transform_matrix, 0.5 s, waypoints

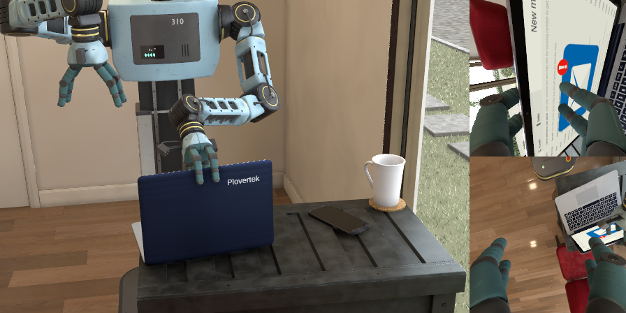R 543 -192 376, 0 0 -100, 26 97 0, 112, tips 19 -66 131, 19 66 131, -19 66 131, -19 -66 131. L 649 50 189, 83 12 -55, -54 -8 -84, 31, tips 19 24 130, 19 -24 130, -19 -24 130, -19 24 130. Camera 1967 -73 752, -93 13 -35, 15 99 -2
right matrix: -0.966 0.257 0.002 0.543 0.257 0.966 0.002 -0.192 -0.001 0.003 -1.000 0.376; gripper: 0.112; thumb: 0.019 -0.066 0.131; index: 0.019 0.066 0.131; middle: -0.019 0.066 0.131; ring: -0.019 -0.066 0.131
left matrix: 0.142 -0.543 0.827 0.649 -0.990 -0.075 0.121 0.050 -0.003 -0.836 -0.549 0.189; gripper: 0.031; thumb: 0.019 0.024 0.130; index: 0.019 -0.024 0.130; middle: -0.019 -0.024 0.130; ring: -0.019 0.024 0.130

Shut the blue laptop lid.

right matrix: -0.966 0.257 0.002 0.543 0.257 0.966 0.000 -0.192 -0.002 0.001 -1.000 0.376
left matrix: 0.143 -0.236 0.961 0.595 -0.990 -0.033 0.139 0.043 -0.001 -0.971 -0.239 0.178; gripper: 0.018; thumb: 0.019 0.021 0.130; index: 0.019 -0.019 0.129; middle: -0.019 -0.019 0.129; ring: -0.019 0.019 0.129
